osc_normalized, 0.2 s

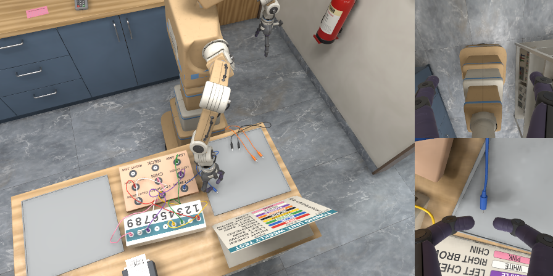R -94 -675 51, 17 -28 -94, 87 49 1, 23, tips 0 -20 130, 0 19 131. L 346 -18 188, 0 0 -100, 0 -100 0, 126, tips 0 75 146, 0 -74 147. Base. Camera -286 -1076 1310, 16 45 -88, 96 -27 3

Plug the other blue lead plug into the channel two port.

[0.020, -0.008, -0.149, 0.004, -0.002, -0.022, 0.63, 0.000, 0.000, 0.000, 0.000, 0.000, 0.000, -0.002, -0.003, 0.000, 0.000, 0.000, 0.000, -1.00, 0.000, 0.000, 0.000, 0.000, 0.000, 0.000, 0.000, 0.000, 0.000]
